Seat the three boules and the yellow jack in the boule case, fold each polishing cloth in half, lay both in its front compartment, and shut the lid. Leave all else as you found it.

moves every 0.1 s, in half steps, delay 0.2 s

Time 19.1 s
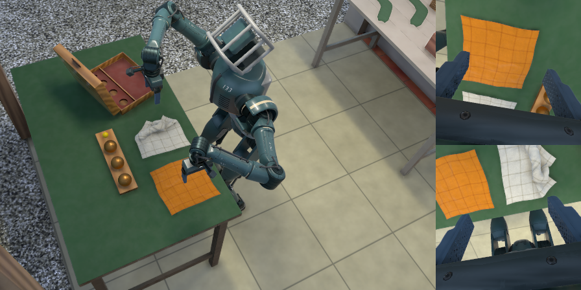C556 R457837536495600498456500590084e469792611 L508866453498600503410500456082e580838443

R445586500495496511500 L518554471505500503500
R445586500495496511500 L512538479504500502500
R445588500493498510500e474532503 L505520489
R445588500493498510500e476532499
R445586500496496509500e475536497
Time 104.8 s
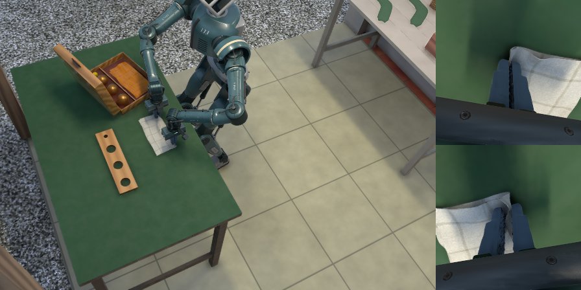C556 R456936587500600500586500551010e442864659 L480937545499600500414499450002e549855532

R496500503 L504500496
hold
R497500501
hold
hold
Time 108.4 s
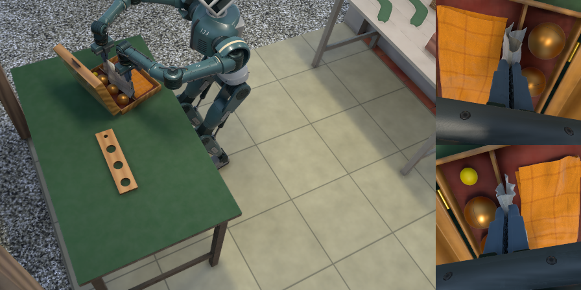C556 R386909655500600500572500569002e420850722 L420910620500600500428500430002e479849574

R546548543 L545548540
R546546543 L545548540
R544546542 L545548540501500498500
R540544540 L543546539
R532538534 L535538533
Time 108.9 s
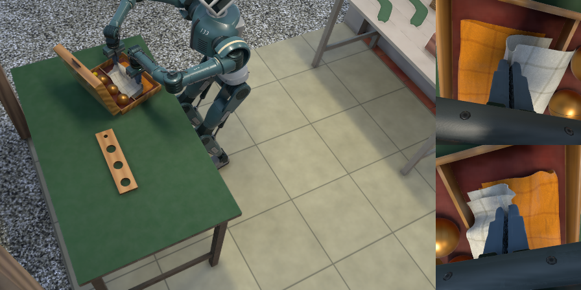C556 R398922666500600500572500569002e423856736 L431923631500600500428500431002e479856574

R527532527 L528532525
R522528522 L523528521
R520524519 L521526517
R512514513 L511516510
hold
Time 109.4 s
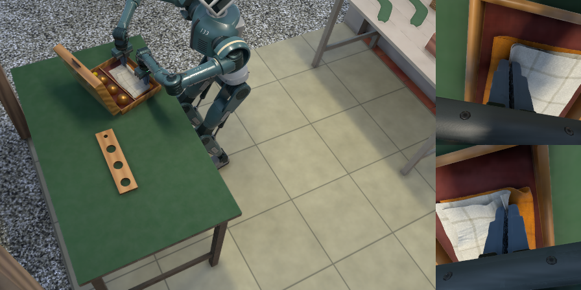C556 R405931673500600500572500569003e426858743 L439932639500600500428500431002e479862577

hold
hold
R502504501501500498513 L500498500500500500514
R502502501 L500496500
R500498500 L500496500
R498496499 L500496500
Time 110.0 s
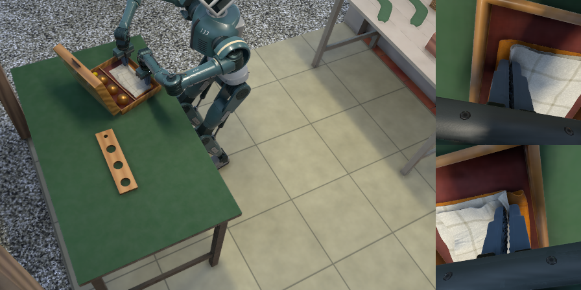C556 R406932674500600500572500569014e427859744 L439933639500600500428500431007e479862577

hold
hold
R501498498
hold
hold
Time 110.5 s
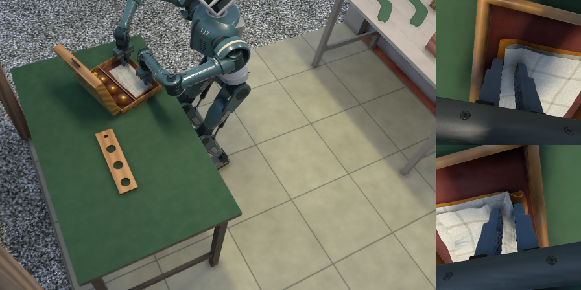C556 R405931674500600500572500569016e427858744 L439932639500600500428500431016e479862577

hold
R500478500e499484502 L500476500e496480498
R500452500 L500448500
R497424501 L501418498
R496406498500498500500 L504404496
R492400489500490504500 L515408474498500499500
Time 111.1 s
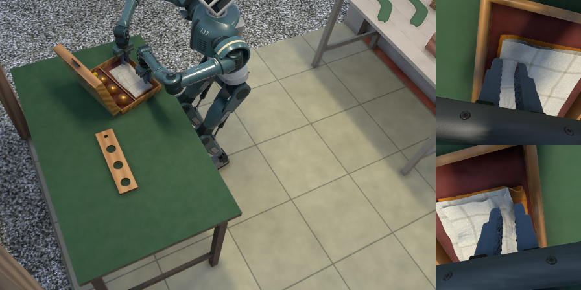C556 R406924674500600500572500569016e427854745 L439924639500600500428500431016e478856575

R487408480500484509500 L529426450
R482428469501476512500 L543450428e543468428
R478444460502470514540e490484484 L553470412500500500540e559476418
R474454458501468516540 L555480407500500500540
R474458458501468516540e488472465 L556482410501500498540
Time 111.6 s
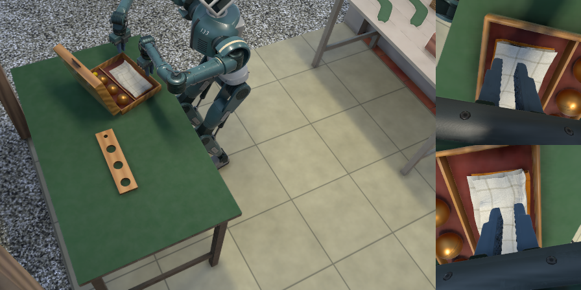C556 R402899667491600499558506581018e425846741 L448903624499600500428499431017e488846560

R474456458499468515540e490470466 L554482409499500497540
R476454459499468515538 L555480407498500499534
R476456459501468516500 L554480409
R476456459501468516500 L553482412e597490450
R477454457501468516500 L543484428e583486463
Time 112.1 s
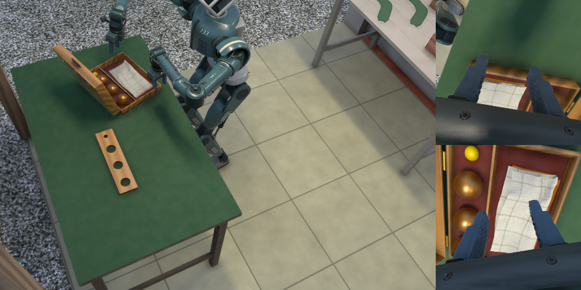C556 R395888657479598495532512594059e422840732 L462899601499600500428500430058e511844541

R477456457499468515500 L532490449
R474456458498466517500 L516496472
R474456458498468517500 L504498491
R477456457501468516500
R476456454501468516500
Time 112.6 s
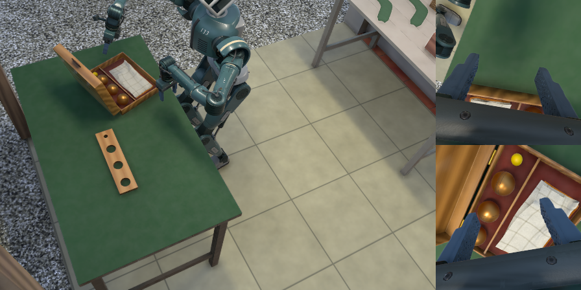C556 R389875645467593487499514599074e421835725 L471896586500600500428500431070e526843535

R474456449499468515500
R473456446499468515500
R471458445501468516500
R471460441500468518500
R470462436498468517500
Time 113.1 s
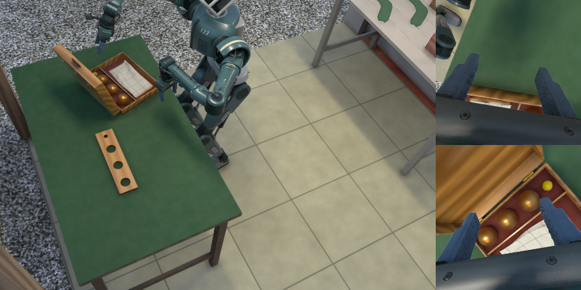C556 R382863632459588476467511594074e421831716 L471895587500600500428500430070e525843535

R465462431499468515500
R461464425499468515500
R461466420499468515500
R467474432500474513500
R476482450499482511500
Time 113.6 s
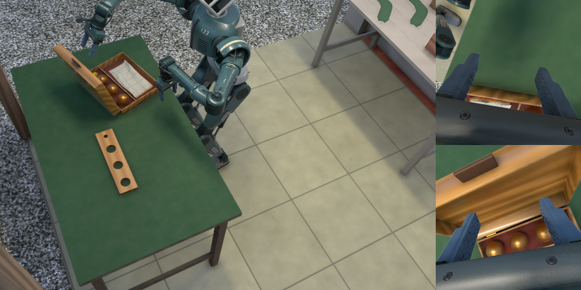C556 R372852613456582462439504579074e422829699 L471896587500600499428500430070e525843535

R487490473499492506500
hold
R500500500499500502500
hold
hold
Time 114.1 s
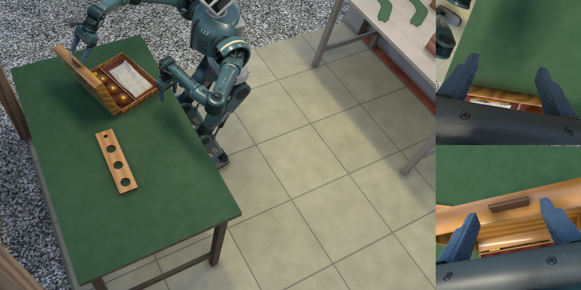C556 R368849604456579457431500572074e424828692 L471896587500600500428500430070e525843535

R492514494500500500494
R487526487
R485532481
R485534481
R486530484
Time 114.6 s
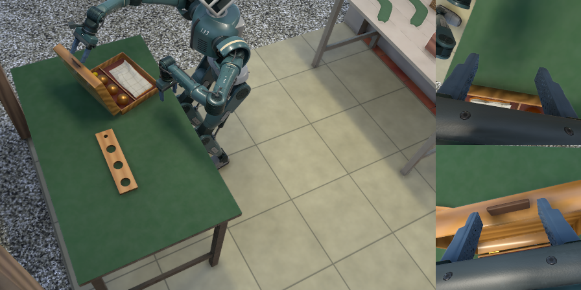C556 R366852602455578457430500572068e424830689 L471896587500600500428500430070e525843535

R488522487
R494512495
R498504499
hold
R500500500500500500485
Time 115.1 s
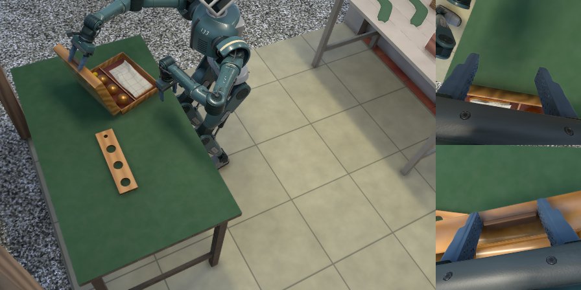C556 R363858598455578457430500572068e425833685 L471896587500600500428500430070e525843535

hold
hold
hold
hold
R501500498501500498494
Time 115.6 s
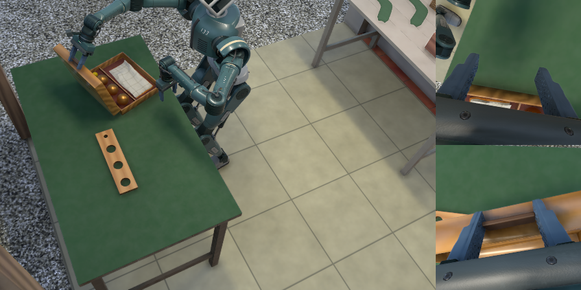C556 R363858599455578457430500572058e425833685 L471896587500600500428500430070e525843535

hold
hold
R516494513
R536486531504500497500
R558482554506500492500
R573482568510500489500
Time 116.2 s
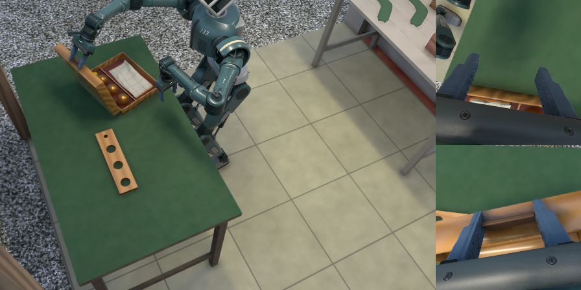C556 R366857602455578457431500572058e423832691 L471896587500600500428500430070e525843535

R580490573511500487500
R580496573509500491500
R581506574509500491500
R580512573509498491500
R578520572509500491500
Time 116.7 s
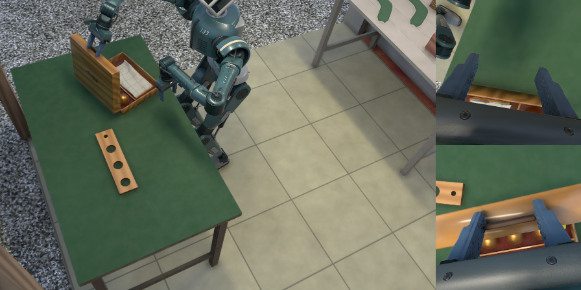C556 R386856621461584462430500572058e421830713 L471896587500600500428500430070e525843535

R579526571509500491500
R577534570509500491500
R574540566509498491500
R572548563509500491500
R568556561509500491500
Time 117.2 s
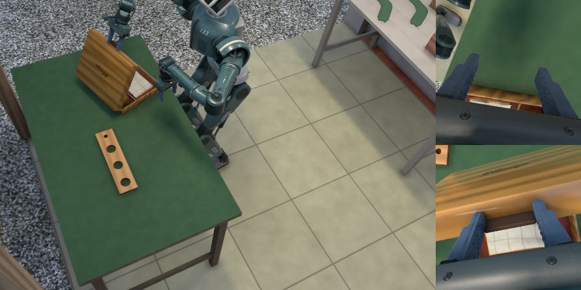C556 R407867642467589468430500572058e423834732 L471896587500600500428500430070e525843535

R565564557510500489500e513516545
R561572553510500489500
R555580547509500491500
R550586543509498491500
R544592538509498491500
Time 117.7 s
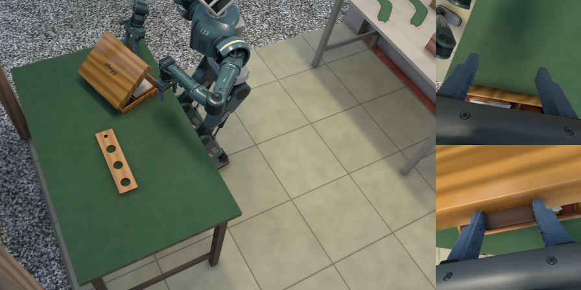C556 R421885656471592473431500572058e427840744 L471895587500600500428500430070e525843535

R539596533510500489500
R531596527510498489500
R526590520507498490505
R518576513506498492504e500522496
R513562509505498494500
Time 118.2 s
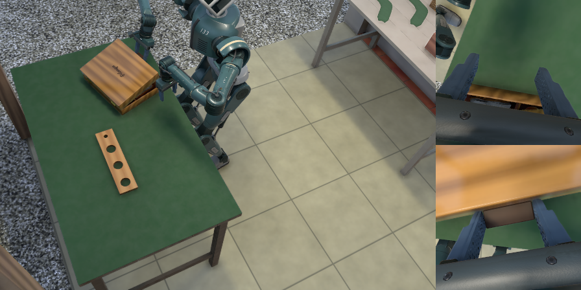C556 R430910664477595479431499572058e429851749 L471896587500600500428500430070e525843535

R511544505
R508530502503498495500
R506518501
R506512501503498495500
R506512501
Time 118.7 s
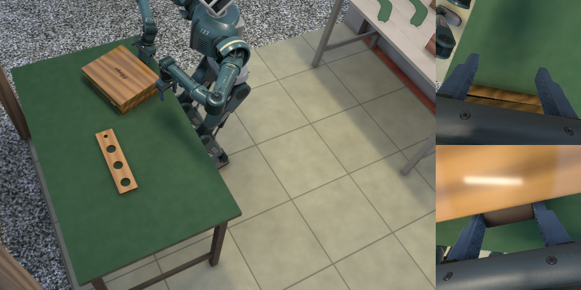C556 R431920665479596481431499572058e428854748 L471896587500600500428500430070e525843535

R506512501
R506510501
R506510501
hold
hold
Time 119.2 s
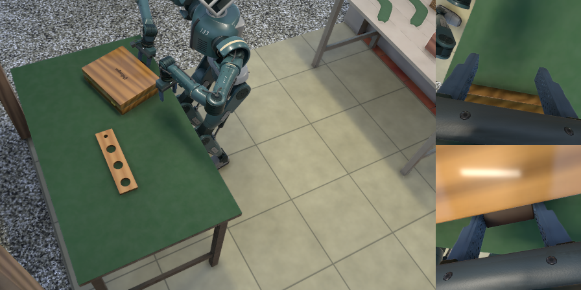C556 R431922665480596481431500572058e429855748 L471896587500600500428500430070e525843535

R506506501502498496514
R506504501
R500500500
R498494499501500498500
R501480503
R504462504
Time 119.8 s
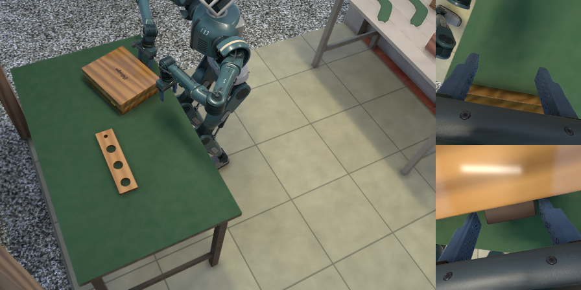C556 R433922666482597482430500572072e428855748 L471896587500600500428500430070e525843535

R504440506
R504420506
R504412504
R504416502
R502432501
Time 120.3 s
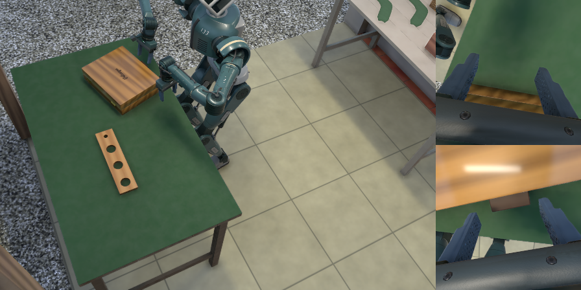C556 R434907667482597482430500572072e430848751 L471896587500600500428500430070e525843535

R501452503
R499476502
hold
hold
hold
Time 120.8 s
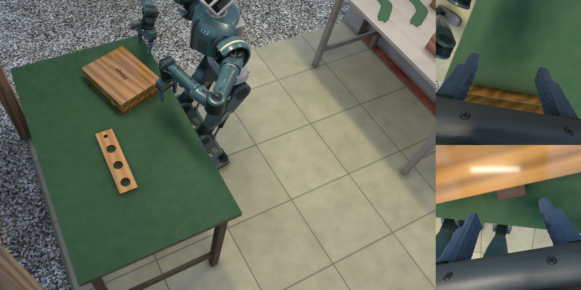C556 R434893668482597482430500572072e430843751 L471896587500600500428500430070e525843535

hold
hold
hold
hold
hold
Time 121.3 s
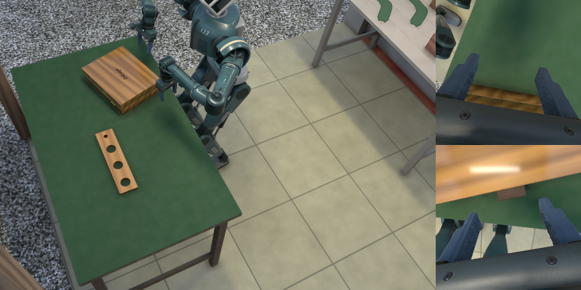C556 R434894668482597482430500572072e430844751 L471896587500600500428500430070e525843535

hold
hold
hold
hold
hold
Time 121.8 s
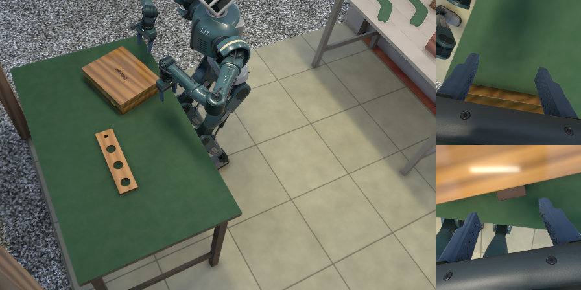C556 R434894668482597482430500572072e430844751 L471896587500600500428500430070e525843535

done
